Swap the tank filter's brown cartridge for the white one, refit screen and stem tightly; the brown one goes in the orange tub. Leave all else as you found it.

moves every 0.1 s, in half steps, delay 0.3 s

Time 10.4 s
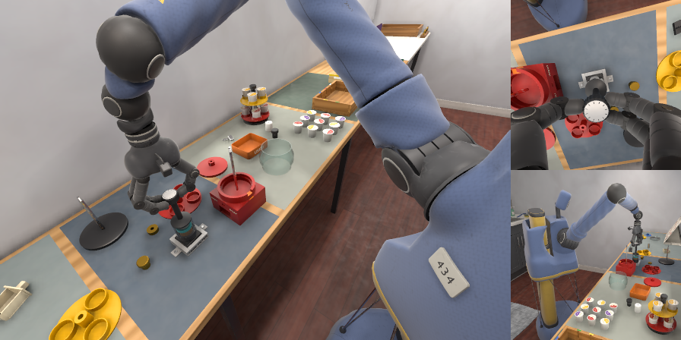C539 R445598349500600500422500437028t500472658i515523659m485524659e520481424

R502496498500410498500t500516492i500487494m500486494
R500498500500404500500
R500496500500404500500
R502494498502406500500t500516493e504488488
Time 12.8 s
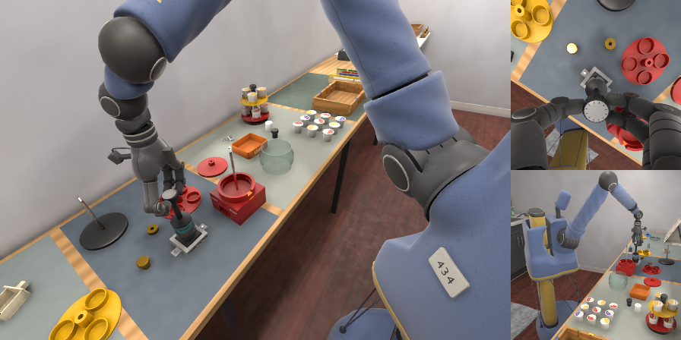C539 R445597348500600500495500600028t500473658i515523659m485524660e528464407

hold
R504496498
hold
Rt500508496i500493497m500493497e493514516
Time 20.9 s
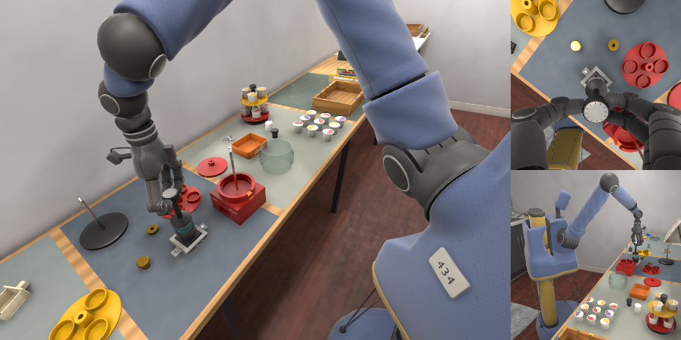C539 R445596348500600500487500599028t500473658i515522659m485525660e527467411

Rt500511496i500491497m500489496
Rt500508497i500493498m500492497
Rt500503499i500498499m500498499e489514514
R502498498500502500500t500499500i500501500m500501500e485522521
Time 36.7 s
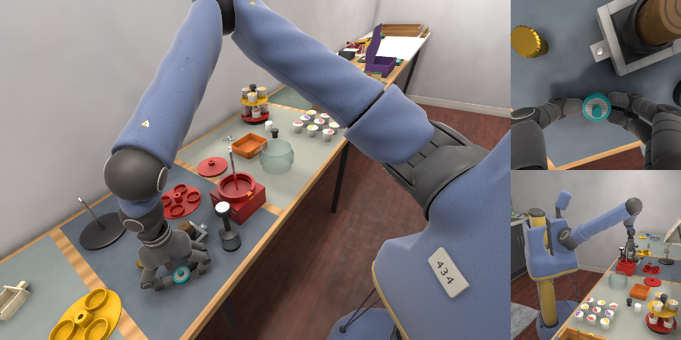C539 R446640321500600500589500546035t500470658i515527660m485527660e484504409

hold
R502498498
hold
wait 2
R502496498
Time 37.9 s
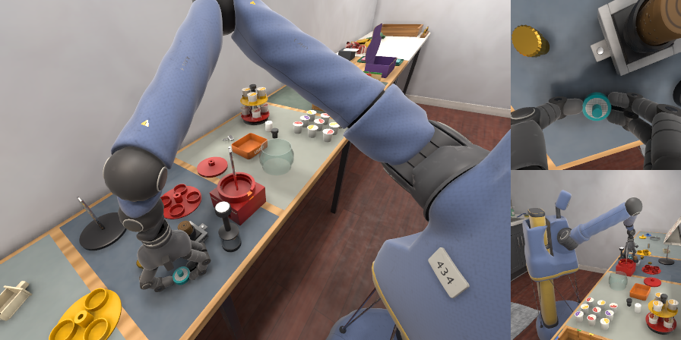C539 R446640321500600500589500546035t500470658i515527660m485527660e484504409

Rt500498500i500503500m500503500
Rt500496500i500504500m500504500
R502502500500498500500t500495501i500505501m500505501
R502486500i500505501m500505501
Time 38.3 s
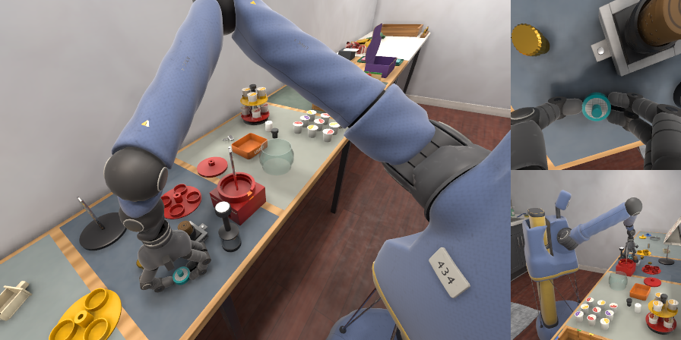C539 R446640321500600500588500547036t500469658i515528659m485528659e484504409

R502464500t500495502i500505502m500505502
R502436500502498502500t500499501i500503501m500503501
R502416504i500501500m500501500e533466513
R501404518500498500500e545468528
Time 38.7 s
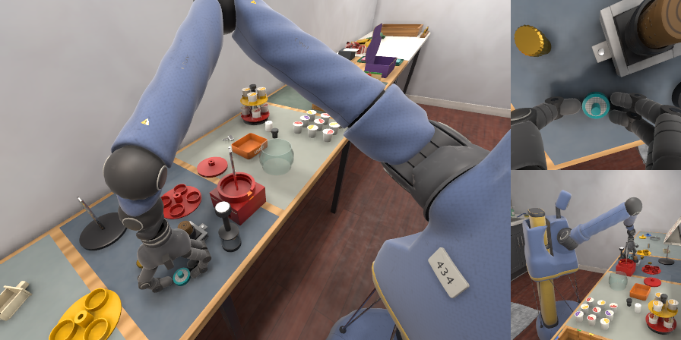C539 R446639321501600500588500548045t500465659i515532660m485532660e485504409

R501404536500496498500e552470538
R500418560500496498500t500501499e556480548
R499438578502496500500e556494558
R498468588502496500500
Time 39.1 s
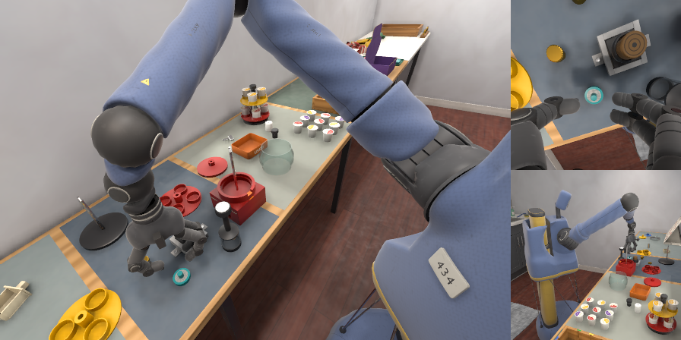C539 R446621324500600500587501549047t500464659i515534660m485534660e493496412

R498500586502496500500
R499538562
R501562534502498500500
R502562512e478536511
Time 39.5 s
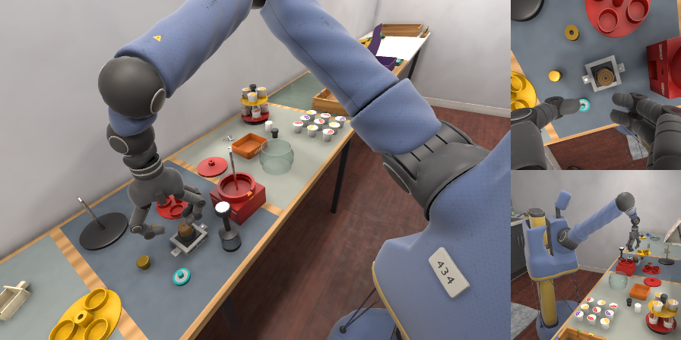C539 R445611342500600499585501552046t500465658i515534660m485534660e506494425

R502548502e480532507
R504534500
R504522500
R502508498
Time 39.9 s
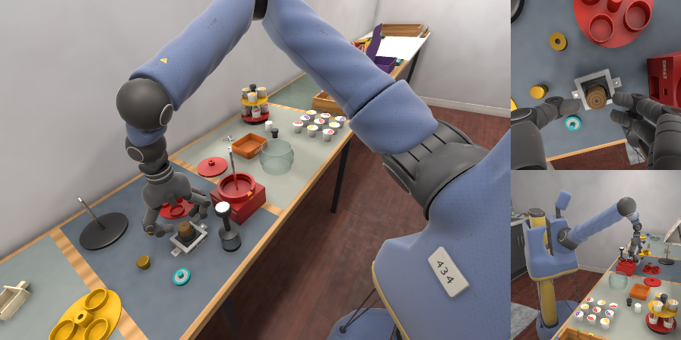C539 R445623348500600500585500553046t500465658i515534660m485534660e506501431

R502500498
hold
hold
Rt500504500i500495500m500495500
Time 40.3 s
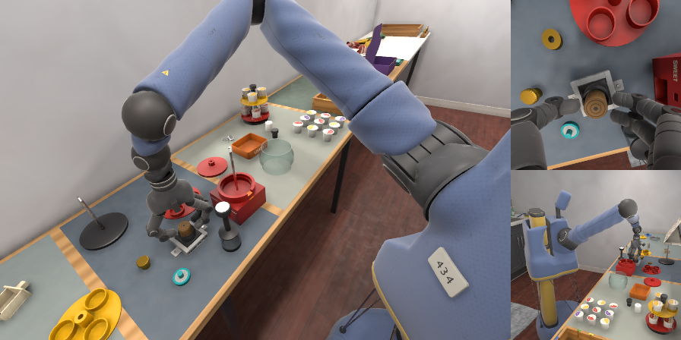C539 R445627349500600500585500553046t500465658i515534660m485534660e504503431

hold
Rt500505500i500495500m500495500
Rt500505500i500495500m500495500
Ri500495500m500495500
Rt500503500i500495500m500495500
Rt500503500i500495500m500495500
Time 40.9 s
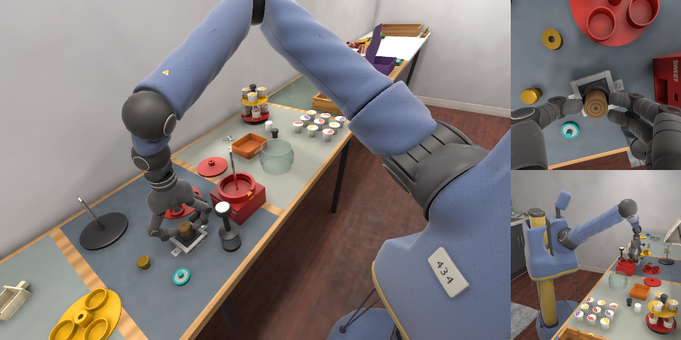C539 R445627349500600500585500553036t500470658i515529660m485529660e504503431

Rt500498500i500499500m500495500
Ri500501500m500499500
Rt500501499i500498499m500499499
Rt500505498i500496499m500499499
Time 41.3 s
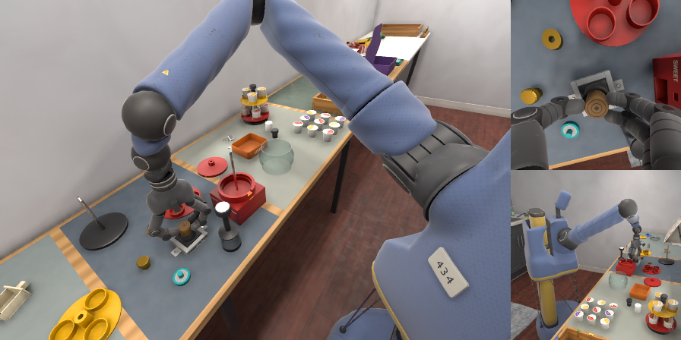C539 R445627349500600500585500553028t500473659i515524660m485523660e504503431

Rt500503499i500497499
R502486498
R502468498t500503499m500498499
R502446500i500497499m500497499
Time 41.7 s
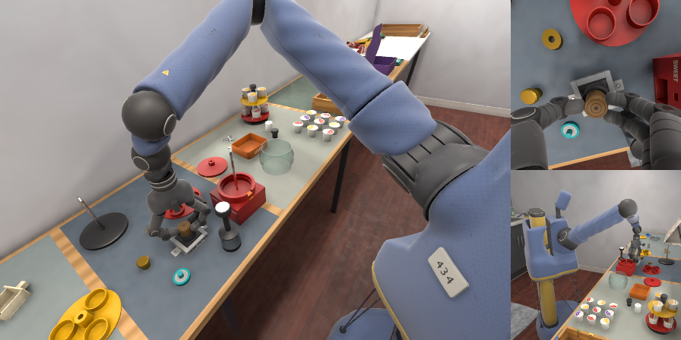C539 R445627349500600500585500553028t500472658i515523660m485522660e504503431

R504428506500498500500
R507424532t500505499i500495499m500496499e541486526
R511430571500498500500e558504550
R518448605502496498500t500506498i500495498m500495498e569520569
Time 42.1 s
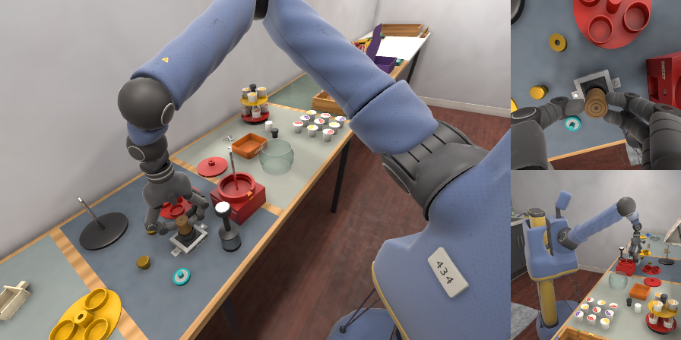C539 R445619349500600500585500553027t500472658i515523660m485522660e506500431

R521466623502496498500i500494497
R523482631502496500500
R527490633502494500500
R529494623
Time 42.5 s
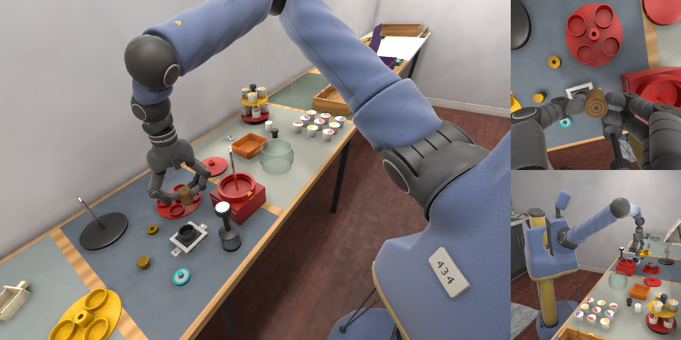C539 R448607366500600499583501556027t500473658i515523660m485522660e519500442

R528496605504496498500e564522541
R526496591e561494521
R529492585506496500500e563488517
R533494583504496500500e565494519
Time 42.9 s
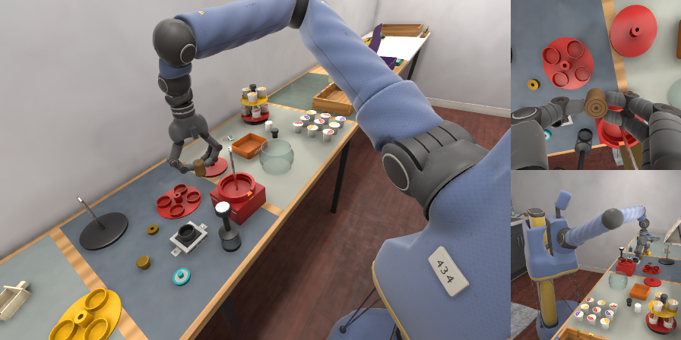C539 R453605394499600498581502559027t500473658i515523660m485522660e537512459

R535496583e563492515
R537496584504496498500e566474503
R541494582e573450489
R545492580502496500500e575436477
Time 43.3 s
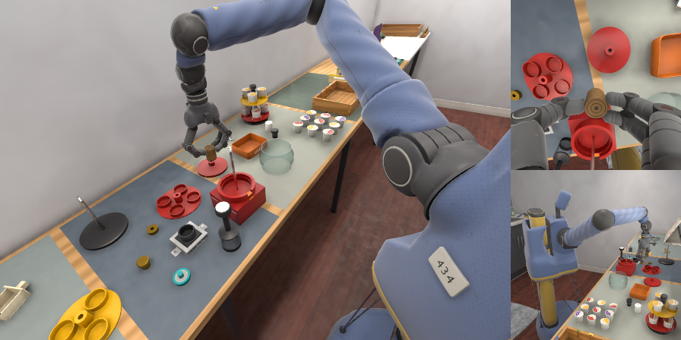C539 R459605412500600499579501561027t500473658i515523660m485522660e552511464

R548492586502496500500e577422465
R558494596502496500500e579434465
R566496605502496500500e581468485
R572506609502496500500e576498503
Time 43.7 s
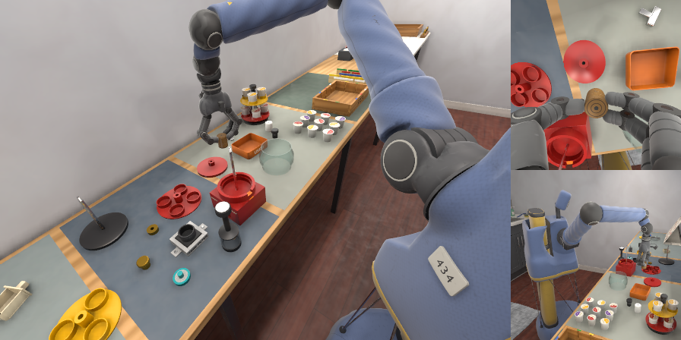C539 R467605430500600499577500564027t500473658i515523660m485522660e568502462

R568520605502496500500e564508507
R557536584
R540546558
R521546529504498500500
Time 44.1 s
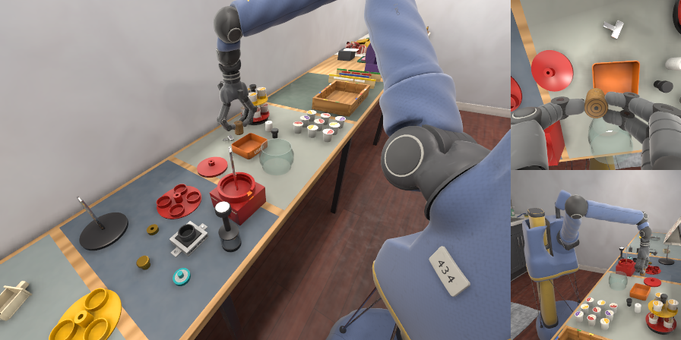C539 R481606453500600499575501566027t500473658i515523660m485522660e586493458

R508534508
R502516500
hold
hold
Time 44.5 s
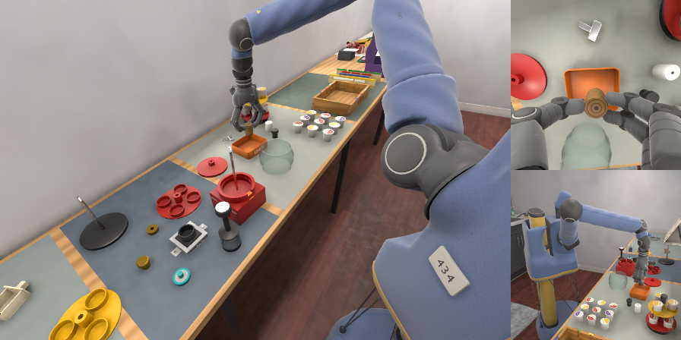C539 R487617464500600499574501567027t500473658i515523660m485522660e594496460

R500508494
R496522492
R492536492
R492544492
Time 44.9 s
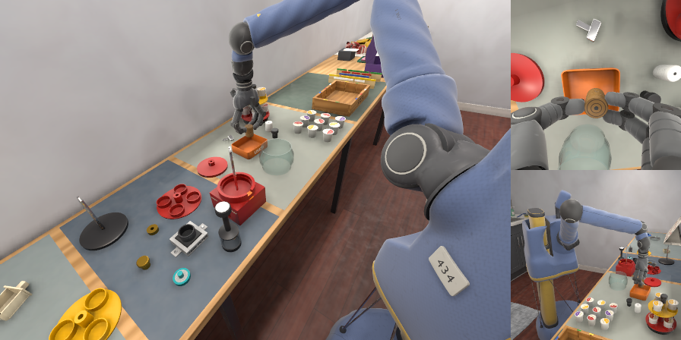C539 R487618464500600500574500567027t500473658i515523660m485522660e593497461

R498540494500500500500
R502532496
R504524498
R502516498
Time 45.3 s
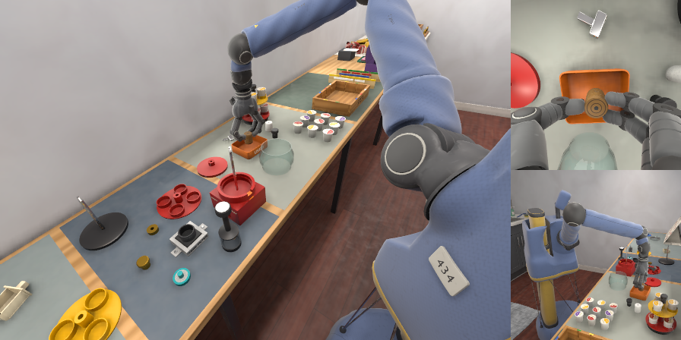C539 R486627463500600500574500567027t500473658i515523660m485522660e590501463

R502506498
R502500498
hold
hold
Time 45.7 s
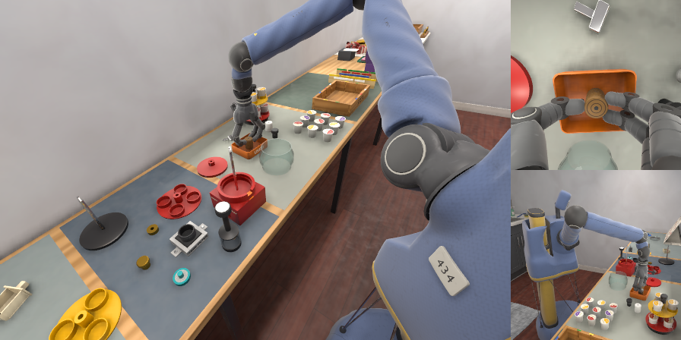C539 R486632463500600500574500567027t500473658i515523660m485522660e588504465

Rt500503499i500497498m500498499
R502496498500502500500t500499500i500499500m500499500
Rt500498500i500501500m500502500
R502496498500502500500t500497500i500503500m500503500
R502498498500502500500t500497500i500504500m500505500
R502494498500502500500t500495500i500507500m500507500
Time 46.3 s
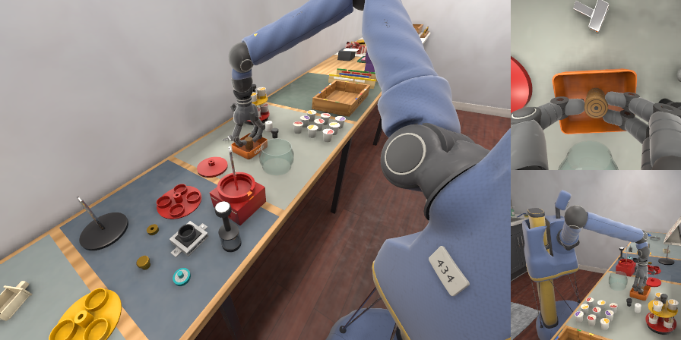C539 R486632463500600500575500567028t500472658i515523660m485522660e588505465

R502480498t500498500i500505500
R502462498500502500500
R504446502500504500500
R508434510500510500500
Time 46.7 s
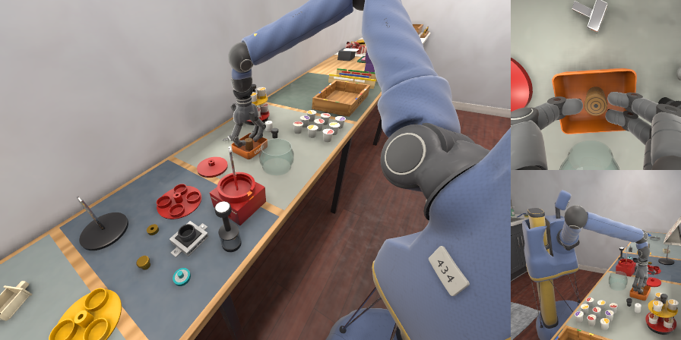C539 R486632463500600500575500566038t500468658i515529661m485528660e588505465

R523438535500520500500
R537450562500532502500
R552466586500544502500
R560480599500554500500
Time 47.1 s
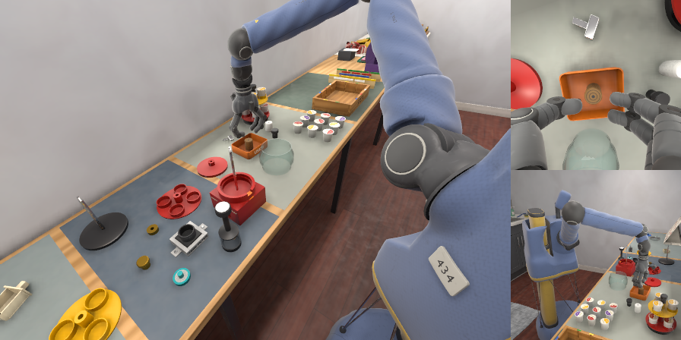C539 R487621465500600500579500561040t500468658i515530660m485530660e591500462

R562492603502556500500
R558502596502552500500
R551514580502542500500
R538528560502530498500
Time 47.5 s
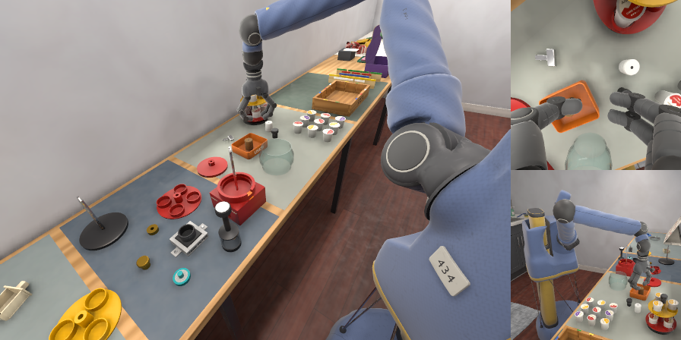C539 R498615484500600499595501530040t500468658i515530660m485530660e601497460

R521532533502518498500
R509530512502510500500
R504516500
hold
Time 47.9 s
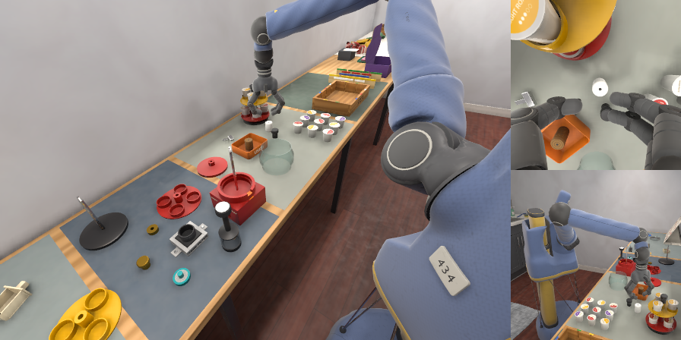C539 R507620500500600499600500502040t500468658i515530660m485530660e607500461

hold
R500498498
hold
hold
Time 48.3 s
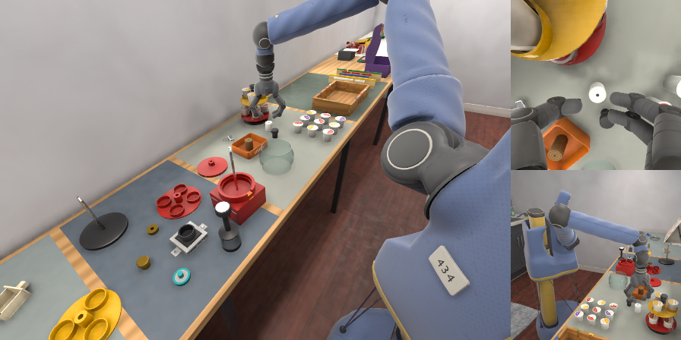C539 R508623501500600500600500499040t500468658i515530660m485530660e607502462

R504510504e494518512
R506524508
R506534506
R504534502
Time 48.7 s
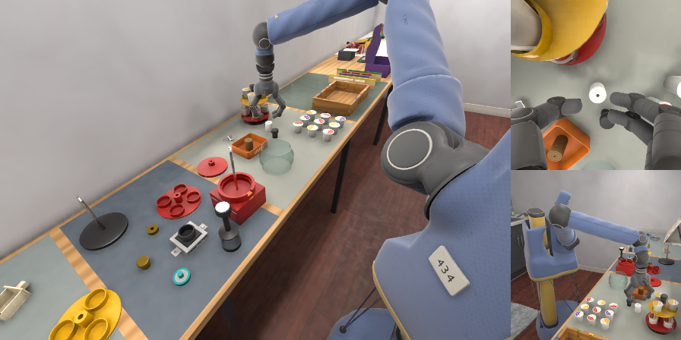C539 R508623501500600500600500499040t500468658i515530660m485530660e607502462

R502528498
R500520498
R502510498
hold
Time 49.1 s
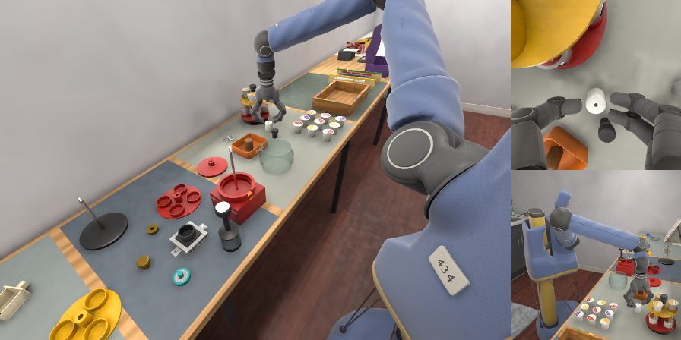C539 R508631503500600500600500499040t500468658i515530660m485530660e607506465

hold
R500496498
Rt500506500i500495500m500496500
Rt500507500m500495500
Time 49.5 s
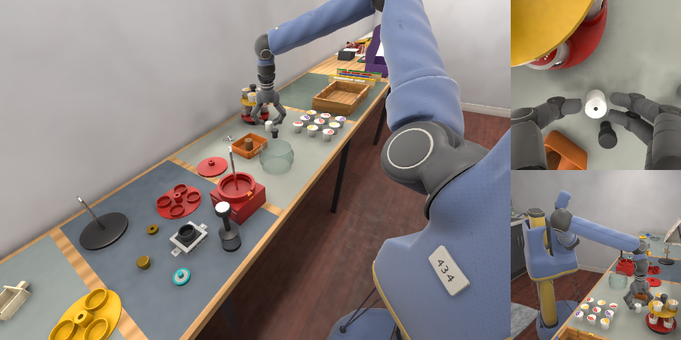C539 R509634503500600500600500499040t500468658i515530660m485530660e606507465

Ri500495500m500495500
Ri500495500m500495500
Rt500497500i500495500m500500499
Ri500495500
Ri500495500
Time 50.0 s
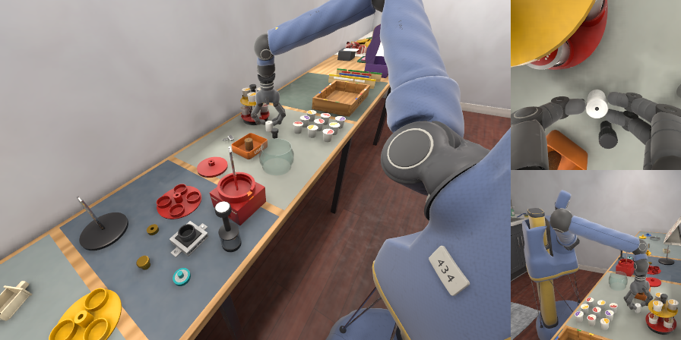C539 R508634503500600500600500499030t500473659i515526660m485527660e606507465

Ri500495500
Rt500502500i500499500
Rt500504499i500499499m500499500
Rt500505499m500498500
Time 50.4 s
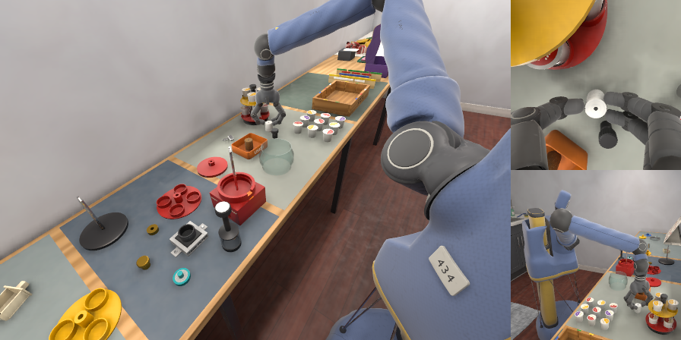C539 R508634503500600500600500499030t500471659i515521661m485526660e606507465

Ri500498498
R500494498i500496498m500498500
R500478498t500503499m500497499
R500460494t500504498i500495498
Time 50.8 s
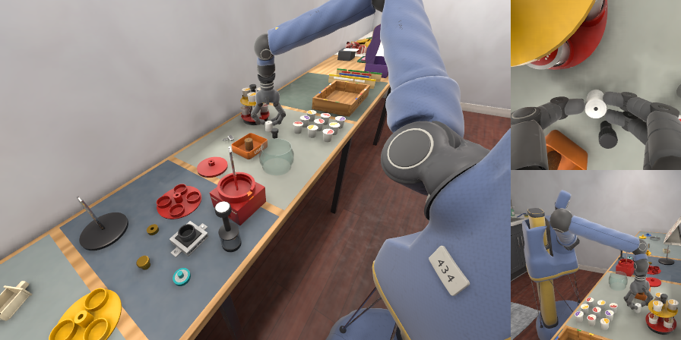C539 R508634503500600500600500499028t500473658i515520661m485526659e606507465

R493438480500498500500
R481424463500494500500t500505498i500495498m500497499
R463430434500492498500e482482493
R448446406500490498500i500494498m500496499
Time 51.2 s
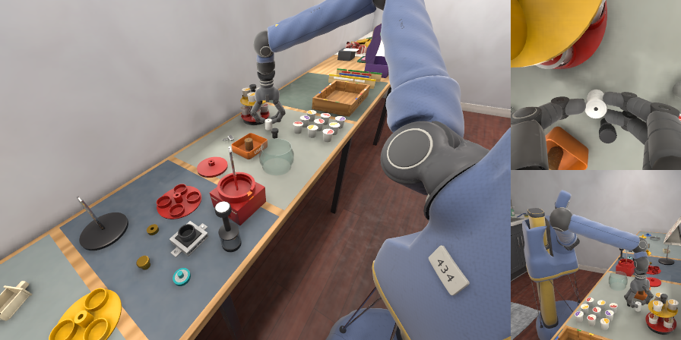C539 R508630502500600500600500499026t500473658i515520660m485525659e607505464

R438466391498490500500t500505498
R437480385498490500500t500506498i500493497m500495499
R437490383498488500500
R435494383498486500500
